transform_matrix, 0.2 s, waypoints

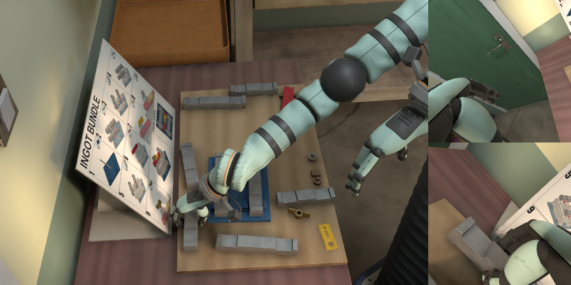R 643 -341 28, 2 -2 -100, 84 -54 3, 25, tips 13 22 104, 18 59 105, 4 60 105. L 469 -35 403, 0 0 -100, -100 0 0, 81, tips 13 10 103, 18 -89 104, 3 -90 105. Base. Camera 885 228 962, -33 -59 -74, -84 54 -5
right matrix: 0.542 0.840 0.024 0.643 0.840 -0.542 -0.019 -0.341 -0.003 0.031 -1.000 0.028; gripper: 0.025; thumb: 0.013 0.022 0.104; index: 0.018 0.059 0.105; middle: 0.004 0.060 0.105
left matrix: 0.000 -1.000 -0.002 0.469 -1.000 0.000 0.001 -0.035 -0.001 0.002 -1.000 0.403; gripper: 0.081; thumb: 0.013 0.010 0.103; index: 0.018 -0.089 0.104; middle: 0.003 -0.090 0.105
base: 0.000 0.000 0.000

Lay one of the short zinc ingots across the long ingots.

right matrix: 0.542 0.840 0.024 0.644 0.840 -0.542 -0.019 -0.341 -0.004 0.030 -1.000 0.028; gripper: 0.010; thumb: 0.015 0.045 0.096; index: 0.017 0.042 0.100; middle: 0.004 0.051 0.103
left matrix: 0.000 -1.000 -0.003 0.469 -1.000 0.000 0.001 -0.035 -0.001 0.003 -1.000 0.403
